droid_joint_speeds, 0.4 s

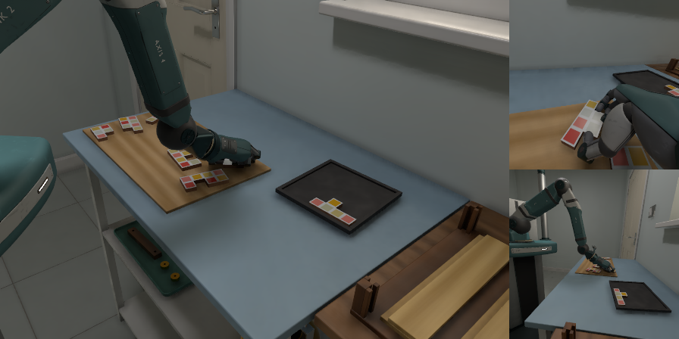R joints -47 47 119 -37 52, 423 440 12, -8 60 -79, 99 14 0, 29, tips 16 17 107, 16 77 108, 6 44 73. Torso joints 594. Base. Camera 505 -426 518, -3 86 -52, 100 5 2

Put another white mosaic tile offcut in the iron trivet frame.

[-0.01, -0.11, -0.20, 0.67, -0.78, 0.87, 0.001, 0.011, -0.004, 0.002, -0.012, -0.007, 0.000, 0.000, -0.006, 0.000, 0.000, 0.000, 0.000]
